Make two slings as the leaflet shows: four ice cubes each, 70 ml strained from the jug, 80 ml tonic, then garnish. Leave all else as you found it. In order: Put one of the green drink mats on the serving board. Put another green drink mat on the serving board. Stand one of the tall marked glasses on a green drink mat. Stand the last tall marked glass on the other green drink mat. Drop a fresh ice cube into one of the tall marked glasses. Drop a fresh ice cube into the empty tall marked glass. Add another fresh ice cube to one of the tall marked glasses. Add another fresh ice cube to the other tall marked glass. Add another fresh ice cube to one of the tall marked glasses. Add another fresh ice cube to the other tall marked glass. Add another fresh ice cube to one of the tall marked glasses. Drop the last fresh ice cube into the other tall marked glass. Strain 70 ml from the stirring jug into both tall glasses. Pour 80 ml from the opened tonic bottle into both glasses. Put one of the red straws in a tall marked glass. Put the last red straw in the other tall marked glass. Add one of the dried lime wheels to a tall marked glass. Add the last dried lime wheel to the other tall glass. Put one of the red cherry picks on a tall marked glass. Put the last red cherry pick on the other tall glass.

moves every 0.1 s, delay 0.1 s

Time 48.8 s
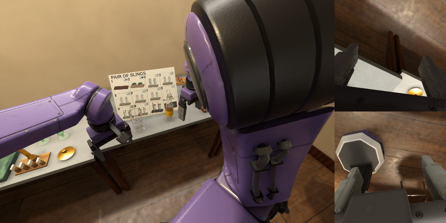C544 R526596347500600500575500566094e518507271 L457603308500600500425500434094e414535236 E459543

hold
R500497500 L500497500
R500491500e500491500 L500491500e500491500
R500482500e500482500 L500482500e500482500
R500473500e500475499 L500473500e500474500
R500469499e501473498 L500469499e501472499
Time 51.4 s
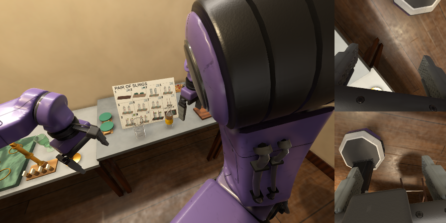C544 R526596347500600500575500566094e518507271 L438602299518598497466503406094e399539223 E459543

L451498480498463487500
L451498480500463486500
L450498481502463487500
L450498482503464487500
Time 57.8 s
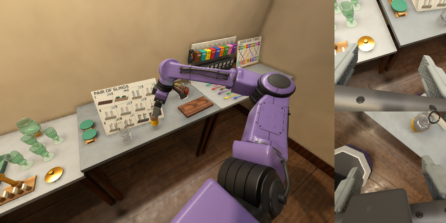C544 R490608367475597506524500597094e581556331 L365605274498564577600500502094e390571152 E459543

B500500438
B500500434
L501500500 B500500430
L501500500 B500500426
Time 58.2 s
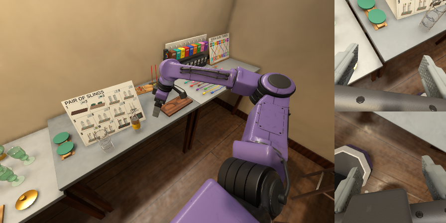C544 R490608367475597506524500597094e581556330 L365605274499564577600500502094e390571152 E459543

B500500423
B500500420
R501500500 B500500417
B500500415
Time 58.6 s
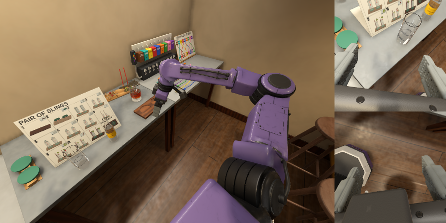C544 R490608367475597506524500597094e581556330 L365605274499564577600500502094e390571152 E459543

B500500414
B500500413
B500500412
B500500412
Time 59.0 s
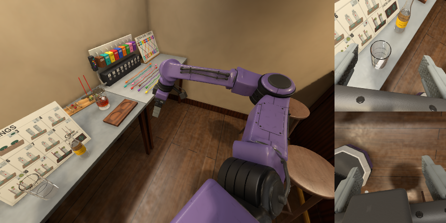C544 R490608367475597506524500597094e581556330 L365605274499564577600500502094e390571152 E459543

B500500412
B500500413
B500500414
B500500416
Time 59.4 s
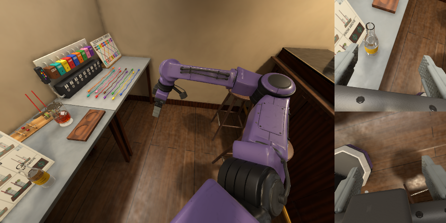C544 R490608367475597506524500597094e581556330 L365605274499564577600500502094e390571152 E459543

B500500418
B500500421
B500500425
B500500429
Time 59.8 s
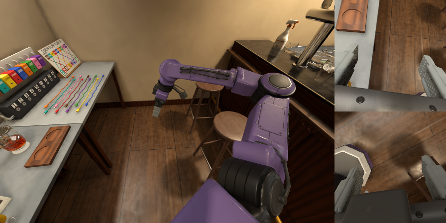C544 R490608367475597506524500597094e581556330 L365605274499564577600500502094e390571152 E459543

B500500433
B500500437
B500500441
B500500446
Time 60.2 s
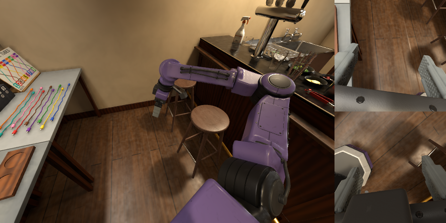C544 R490608367475597506524500597094e581556330 L365605274499564577600500502094e390571152 E459543

R499500499 B500500452
L500500499 B500500458
B500500464
B500500469
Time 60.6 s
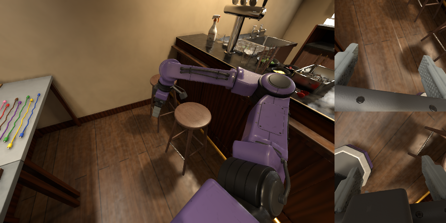C544 R490608367475597506524500597094e582556329 L365605274499564577600500502094e389571153 E459543

L499500499 B500500476
R499499500 B500500482
L499500498500499500500 B500500489
hold
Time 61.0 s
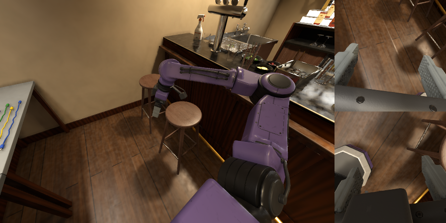C544 R490608367475597506524500597094e581556330 L365605274499564577600500502094e390571152 E459543

R499500499 B504500503
B511500513
B520500524
R496502503 L497502502 B529501534
